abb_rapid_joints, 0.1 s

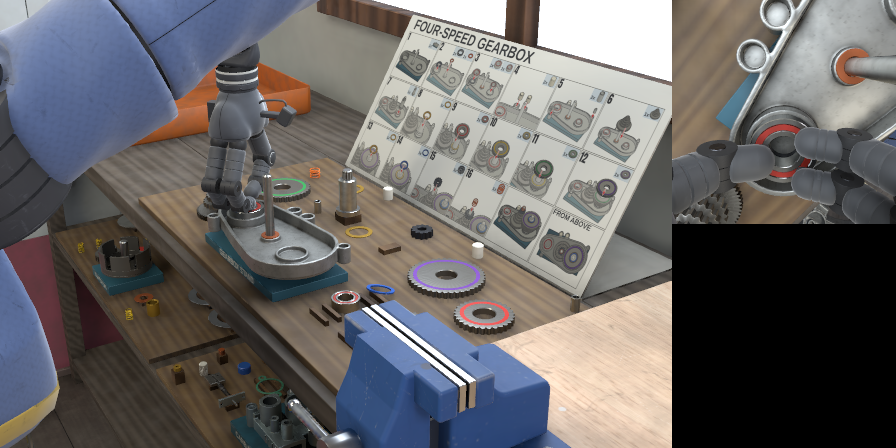R joints 118 21 -114 121 -66 15 -7, 613 -9 74, 0 0 -100, -97 -25 0, 12, tips 0 -18 159, 15 16 160, -15 16 160. Torso joints 549. Base. Camera -299 -922 597, 71 58 -40, 62 -78 -2
MoveAbsJ [117.8,21.0,-113.9,120.8,-65.7,15.5,-7.0], vmax, fine, tool0;
g_MoveTo 11.9;
Set_thumb [0.0,-18.0,158.8];
Set_index [15.2,16.3,160.1];
Set_middle [-15.2,16.5,160.3];
Set_torso [549.2];
Set_base [0.0,0.0,0.0];

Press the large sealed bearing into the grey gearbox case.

MoveAbsJ [117.0,20.9,-114.3,120.8,-65.4,14.4,-7.1], vmax, fine, tool0;
g_MoveTo 12.2;
Set_thumb [0.0,-18.3,158.7];
Set_index [15.2,16.8,160.1];
Set_middle [-15.2,17.0,160.2];
